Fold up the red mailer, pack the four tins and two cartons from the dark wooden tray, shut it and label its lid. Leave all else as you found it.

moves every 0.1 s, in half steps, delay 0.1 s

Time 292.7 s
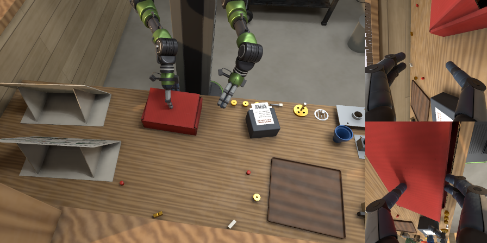C560 R480738418512599488519509598076t500451645i512544647m488545646e444681522 L534726398458547422511588547082t500550646i512451647m488451647e550680519

R500518508522500496500t500510500i500496500m500495500 L502450465456464495500
R500520508522500496500t500513499i500494499m500492500 L499450477461474499500
R498514506m500494500 L497464489475484501500
R499504504t500498500i500504500m500504500 L499482498
R496480505t500494501 L500494500
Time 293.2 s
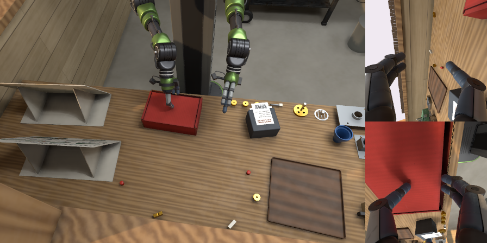C560 R480741419514599500519497598062t500460645i512539646m488538646e446681518 L535717392475526407506596526082t500550646i512451647m488451647e552679525

R493458508501500498500t500493501 L499498502498500499500
R479440515493500494500
R460436528484500491500t500499500
R441432543477498487500t500501500
R431426550473498486500
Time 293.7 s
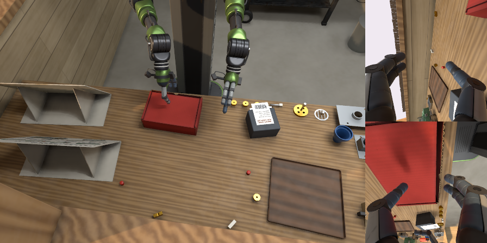C560 R474729423519598493518504598073t500454646i512544647m488544646e442681527 L535717391475526407506597525082t500550646i512451647m488451647e552679526

R431430550473498486500
R441440543476498489500
R463462526483500493500
R484482512493500496500
hold
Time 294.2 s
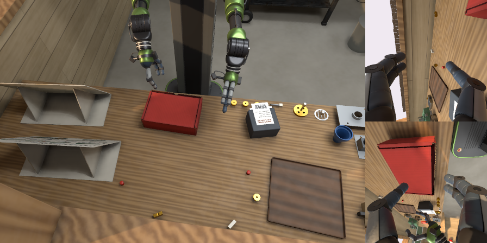C560 R462718431527594478518517597072t500454646i512544647m488544646e440680544 L535717392475526407506597525082t500550646i512451647m488451647e552679525

R500498500
hold
B500500501
B497499509
B492497525
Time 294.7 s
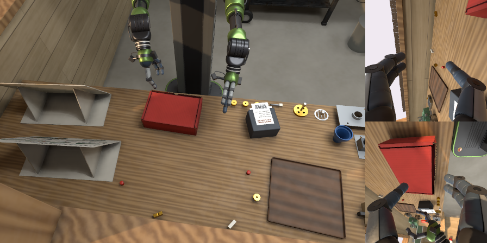C560 R463718430528594479517517597072t500454646i512544647m488544646e440680544 L536717392476526406506597525082t500550646i512451647m488451647e552679526

B487494541
B483492554
B481491562
B480491565
B481492562
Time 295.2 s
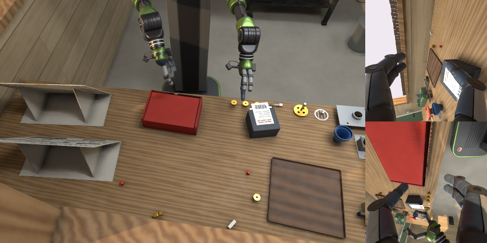C560 R483718435531594485497517599072t500454646i512544647m488544646e437679542 L562717413496526403501597526082t500550646i512451647m488451647e550679547

B483493555
B487495542
B492497526
hold
hold
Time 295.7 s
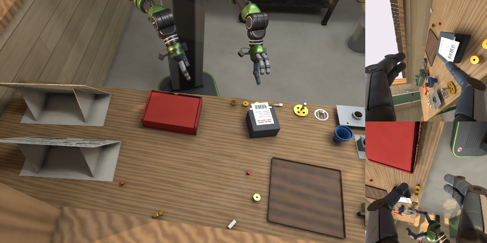C560 R495717440533594489484517597072t500454646i512544647m488544646e435680539 L576717429509526404497597525082t500550646i512451647m488451647e547679560

hold
hold
hold
hold
hold
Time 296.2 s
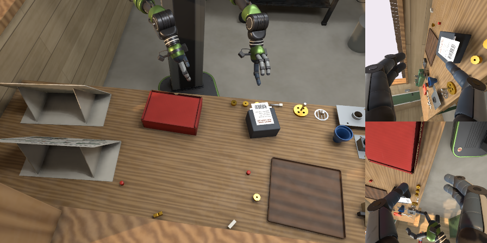C560 R495718440533594489484517597072t500454646i512544647m488544646e435680539 L576717428509526404497597526082t500550646i512451647m488451647e547679560

hold
hold
hold
hold
R488504490507512496500t500505500i500495500m500495500 L499526498t500496500i500505500m500504500
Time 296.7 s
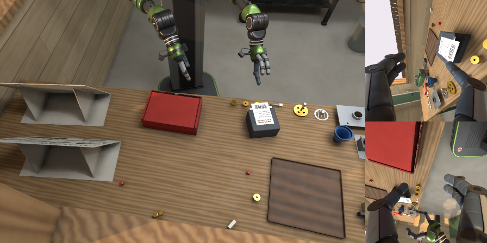C560 R495718439533594489484517597072t500454646i512544647m488544646e435680539 L576717428509526404497597526082t500550646i512451647m488451647e547679559

R473512479517526491500t500512500i500488500m500488500 L500556494498500499500t500489500i500511500m500511500
R457518464527544485500t500512500i500488500m500488500 L500588487t500489500i500511500
R445522454533554481500t500512500i500488500m500488500 L499604481498500499500t500489500i500512500m500511500
R435520445536564477500t500512500i500488500m500488500 L499602475498500499500t500488500i500512500m500512500
R428518443537568476500t500512500i500488500m500488500 L502590467t500488500i500512500m500512500
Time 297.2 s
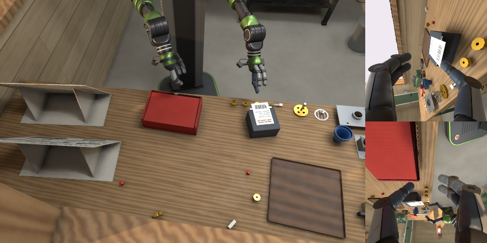C560 R486722431542591496518496598041t500470646i512529647m488529646e440681533 L576735424509524403498597524052t500535646i512466647m488465647e549680553

R419514442537572476500t500513500i500488500m500488500 L503566461t500487500i500512500m500513500
R415512443535572475500t500512500i500488500m500488500 L503544457500500500500t500496499i500503499m500504499
R408508445534574477500t500504499i500497499m500497500 L503524455498500499500t500488496i500510497m500510497
R403504448532574476500t500512495i500490497m500491497 L503512457t500497499i500502499m500503499
R400502451530572478500t500502499i500498499m500499499 L503504470498500499500t500490498i500508499m500508499
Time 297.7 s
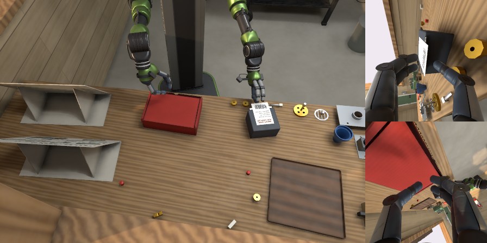C560 R467724418557582492563463569012t500485644i512515646m488515646e443681520 L577746414509523403498597523024t500520644i512479645m488479645e552681541

R403500456527568481500t500508497i500493498m500494498 L500500485t500502502i500500502m500500502
R412500465522560484500t500512495i500490497m500491497 Lt500498500i500502500m500502500
R428498476516548488500t500497502i500501501m500500501 Lt500505502i500498501m500498501
R456498487511528493500t500497502i500501501m500501501 Lt500503501
R481498494505512497500t500491505i500505503m500505503
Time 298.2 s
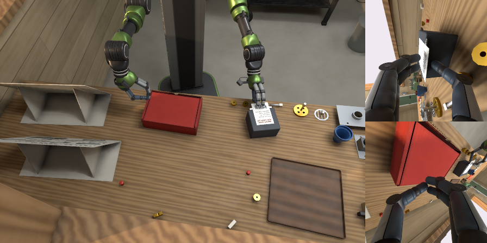C560 R449724409561576480578445530002t500491643i512510645m488510645e442681512 L577746412509523403498597522024t500521645i512480646m488480647e553681539

Rt500496502
Ri500502501
hold
hold
hold
R501498504
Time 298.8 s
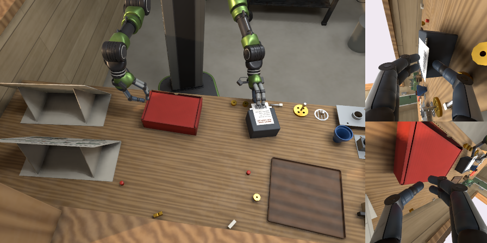C560 R449724409561576479578445529008t500487645i512512647m488513647e441680511 L577746412509523403498597522025t500522646i512479647m488479647e553681539

hold
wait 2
Lt500496500i500504500m500504500
Lt500495500i500505500m500505500
Lt500495500i500505500m500505500
Lt500495500i500505500m500505500
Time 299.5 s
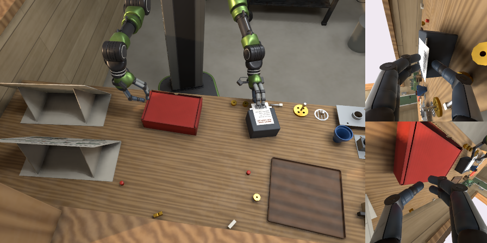C560 R449724409561577479578445529009t500487645i512512647m488513647e441680511 L577746412509523403498597523018t500518646i512483647m488483647e553681539

Lt500495500i500505500m500505500
Lt500495500i500505500m500505500
Lt500495500i500505500m500506500
Lt500495500i500505500m500506500
Lt500495500i500505500m500506500
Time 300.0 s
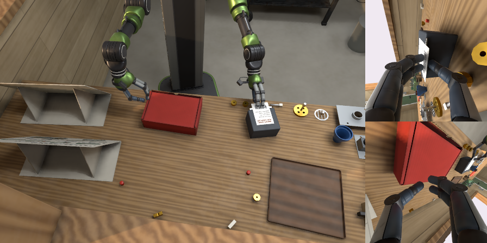C560 R449724409561576479578445529009t500487645i512512647m488513647e441680511 L577746412509523403498597523004t500511646i512490647m488490647e553681539

Lt500495500i500505500m500501500
Lt500498499i500502499m500503499
Lt500496497i500504497m500505497
Lt500493495i500506496m500508496
Lt500493496
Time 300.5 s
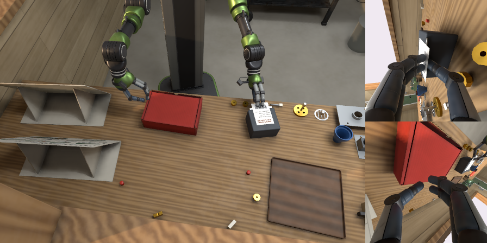C560 R449724409561576479578445529009t500487645i512512647m488513647e441680511 L577746412509522403498597522000t500507645i512492646m488492647e553681539

Li500506498
hold
L500498506
L499492510
L499484516
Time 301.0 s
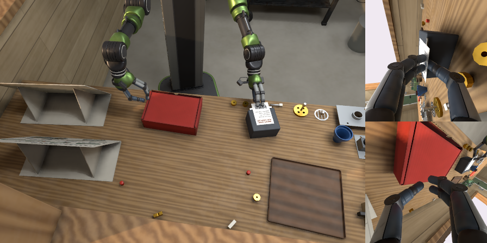C560 R449724409561577479579445529009t500487645i512512647m488513647e441680511 L577745412509522403498597522000t500507644i512493646m488493646e553681539

L498476529
R501498504 L496470541
L497460543
L497454543
L498442541
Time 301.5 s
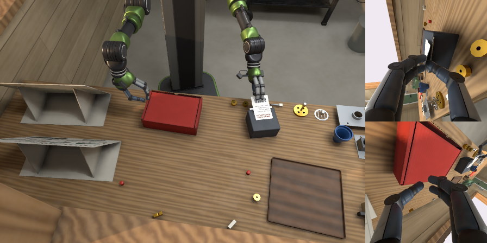C560 R449724410561576479578445529009t500487645i512512647m488513647e441680511 L577738420509523403498597523000t500506644i512493646m488494646e550681549

L497432539502500501500
L495420538
L489416536504500501500
L479428529502502501500
L465444519502504501500
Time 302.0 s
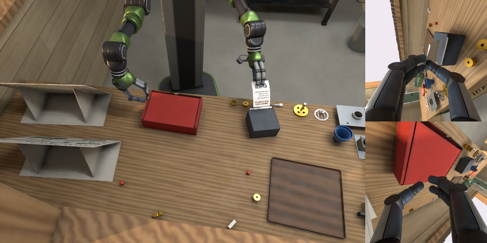C560 R449724409561576479578445529009t500487645i512512647m488513647e441680511 L574722428508525404498597525000t500506644i512493646m488494646e547679560

L444466506500506500500
L421484497500510500500
L399496488500514500500
L383502486500516500500
L374504483500516500500
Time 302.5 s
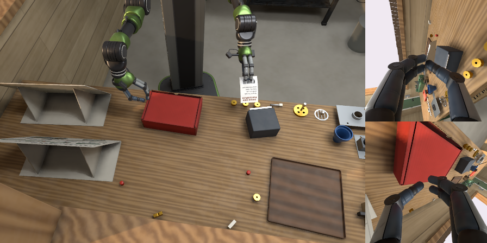C560 R449724409561577479579445529009t500487645i512512647m488513647e441680511 L556718426501526403500597526000t500506644i512493646m488494646e551679562

L369504483500516500500
L369504483500518500500t500495498i500506497m500505498
L369504483500518500500
L369506483500518500500
L369506483500516500500
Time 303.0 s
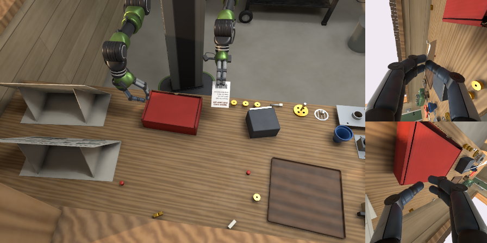C560 R449724409561577479579445529009t500487645i512512647m488513647e441680511 L526719422490526404503597526000t500507644i512493646m488494646e556680553

L371506486499514502500
L371508490499512502500
L376510496
R504500501 L379512499500506500500
R516508488 L380514502
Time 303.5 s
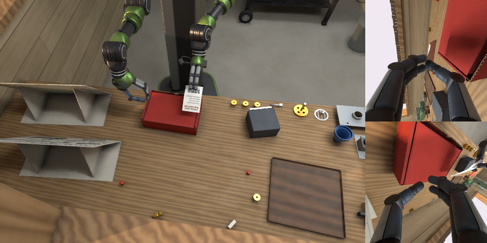C560 R449724409561577479579445529009t500487645i512512647m488513647e441680511 L497721419483525405505597525000t500507644i512493646m488494646e552681541

R531518474 L384514503
R543526463 L396512504
R543526461 L413510503
R530516476 L446506505
R516506490 L476502503
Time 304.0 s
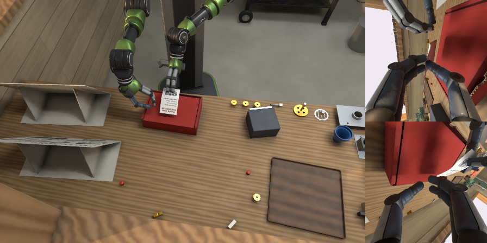C560 R456729402561576480578445529009t500487645i512512647m488513647e442679505 L475724419482525405505597525000t500507644i512493646m488494646e542680531

hold
hold
hold
hold
hold
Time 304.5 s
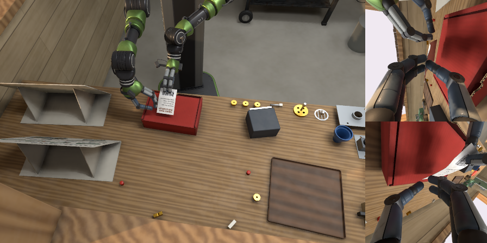C560 R457730402561576479578445529009t500487645i512512647m488513647e442679505 L474724419481526405505597525000t500507644i512493646m488494646e542680530

hold
R502498501 L504500501
hold
hold
hold
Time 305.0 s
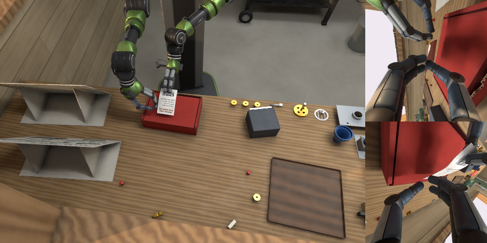C560 R457730402561576479578445529009t500487645i512512647m488513647e442679505 L475725419481526405505597525000t500507644i512493646m488494646e542680530

R510502503 L500514500502500499500
R517504505 L499532498506500500500
R523506507 L498542499511500497500
R525506508 L499540502516500496500
R525506508 L500534506522500496500
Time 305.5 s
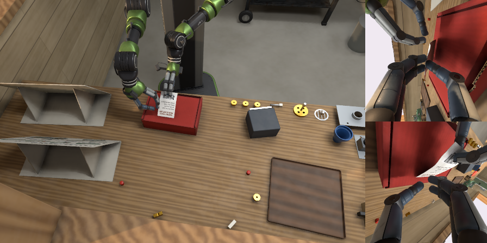C560 R460731402561577479579445529009t500487645i512512647m488513647e443680506 L474731418482532407506595531000t500507644i512493646m488494646e540679528

R525508508 L502532509526500495500
R525506508 L503530511526500495500
R525506508 L503528511525500495500
R529510509 L502518509518500497500
R532514512
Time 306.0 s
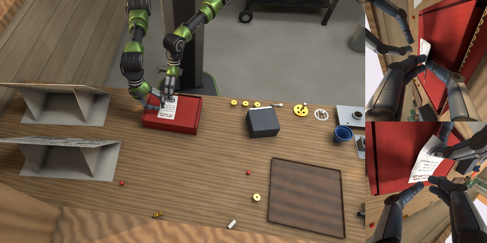C560 R466733404561577479578445529009t500487645i512512647m488513647e444680507 L475739420483549414509587548000t500507644i512493646m488494646e537678524

R536516513
R536516513 L501498502
R532518512
R524522509
R515530507
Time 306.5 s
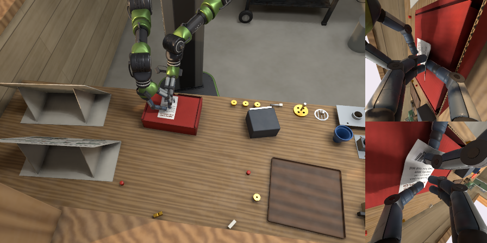C560 R473737406561577479579445529009t500487645i512512647m488513647e445680509 L475739420483550415509587549000t500507644i512493646m488494646e537678524

R507532504
R503524503
Rt500496501
Rt500494502
Rt500492503
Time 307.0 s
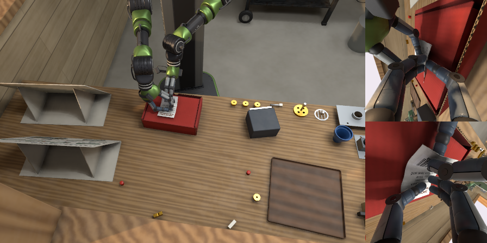C560 R473741406561576479578445529003t500492643i512512647m488513647e445680508 L474739420483550415510587549000t500507644i512493646m488493646e537678524

Rt500491504
Rt500489505 Lt500496499i500505498m500504499
Rt500488505 Lt500499499i500502499m500501499
Rt500487505 Lt500501500i500499500m500499500
Rt500486505 Lt500502500i500498500m500498500
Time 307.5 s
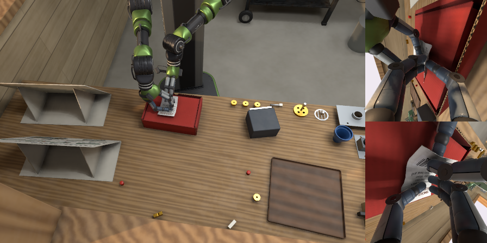C560 R474741406561576479578445529004t500491644i512512647m488513647e445680508 L475739420483550415510587549000t500508645i512493646m488493646e537678523

Rt500485505 Lt500503500i500496500m500496500
Lt500503499i500495500m500495500
Rt500484505 Lt500506499i500493500m500493500
Rt500483505 Lt500507500
Rt500482506 Lt500507501i500496501
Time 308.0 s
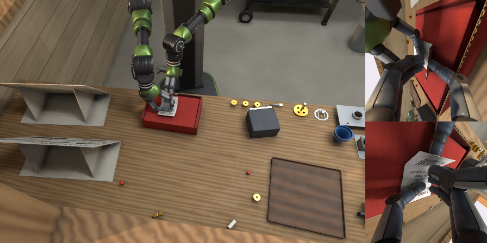C560 R474741406561576479578445529005t500490644i512512647m488513647e445680508 L474738420483550415509587549010t500514645i512486646m488487646e537678523

Rt500481506 Lt500506501m500496501
Lt500506501
Rt500481505 L502502507505500497500m500496501
R499512502t500480505 L502500507511500497500m500495501
Ri500501500 L503498509514500496500
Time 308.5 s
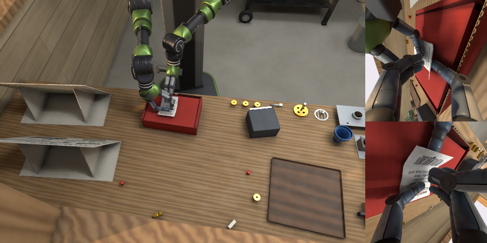C560 R474740406561576479578445529006t500489645i512512647m488513647e445680508 L475738420484553416510585552017t500519646i512484647m488485646e536678523

Rt500479505 L503496509514500496500m500496501
Rt500478505 L503494509514500496500t500500499
Rt500477505 L503492511516500496500t500498499m500497501
L504494514516500496500t500497499
Rt500476505 L504496516516500496500t500496499
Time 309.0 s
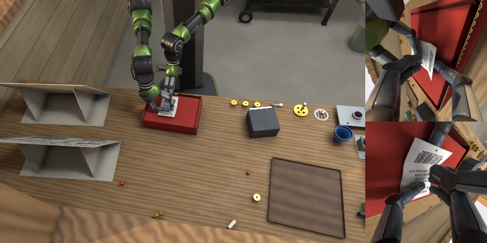C560 R474740406561576479578445529006t500489644i512513647m488513647e445680508 L475738421485562423512579560021t500522647i512484647m488483647e535677520

Rt500476506 L505496518516500496500t500495498m500498501
Rt500475506 L505496518518500497500t500495498
Rt500474506i500499500 L504496520518500497500
L504496520516500496500t500496498m500501500
L506498527513500498500m500502499
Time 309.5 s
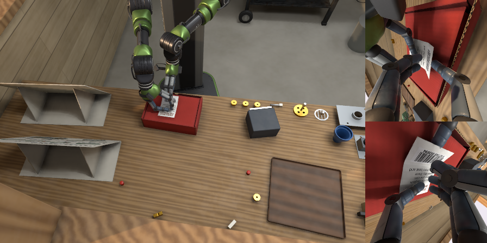C560 R474740406561576479578445529007t500489645i512513647m488513647e445680509 L475738423487570430513571569018t500518646i512484647m488482648e533676518

Rt500473506 L507496533t500497498
L509494534507500498500t500499499
L507498525507500498500t500502501m500501500
Rt500474504 L502500513
hold
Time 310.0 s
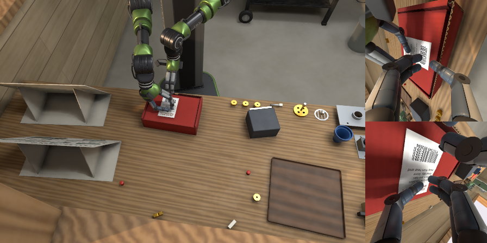C560 R474740406561576479578445530009t500486646i512512647m488513647e445680508 L477737430487574434514567573015t500516645i512484647m488484647e535677520

hold
hold
L500500500
hold
hold
Rt500475505
L499502498
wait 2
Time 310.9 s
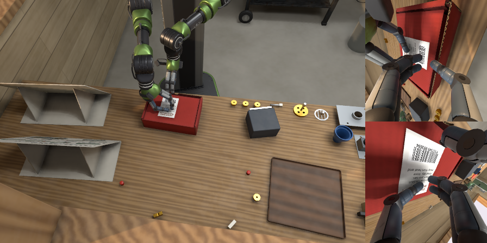C560 R474740406561576479578445530009t500486645i512512647m488513647e445680508 L476737430487574434514567573016t500517645i512484647m488484647e535677520

L498500499
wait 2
L505486497500502500500
R497514503 L513476491500506500500
L530480484498512501500
R498512506t500475506 L547492475498520501500
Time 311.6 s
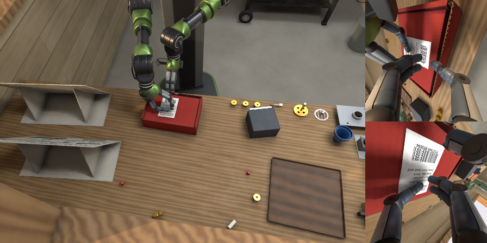C560 R474740406561576479578445530009t500486645i512512647m488513647e445680508 L478735429486574434516567573016t500517645i512484647m488484647e536678520

L568500462496526501500
R498512506 L581504453496532501500
R497512503 L585506453496534501500
R497512503t500477504 L580506455495532503500
R497512503502502501500t500478504 L563508463496526501500
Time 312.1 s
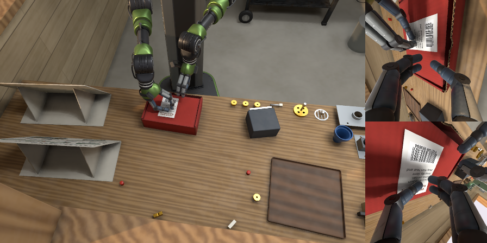C560 R474739406561576479578445530011t500484647i512512647m488513647e445680508 L494735420470572437530569565016t500517645i512484647m488484647e543678521

R496512505 L547516470496518501500
R496510505t500479503 L526526476
R497510510 L514532481
R501510530t500480503 L505524489
R506512556t500482503 L501512496
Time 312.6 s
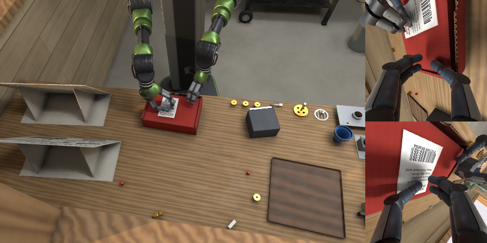C560 R475739406561576478578445529013t500482647i512512647m488513647e445680510 L502740414463570439536571560015t500516645i512484647m488484647e544678518

R510514578t500485502
R516516586t500488502
R522516571t500490502 Lt500504502
R531518551t500492502 Lt500505502
R537516524t500493502 Lt500506502
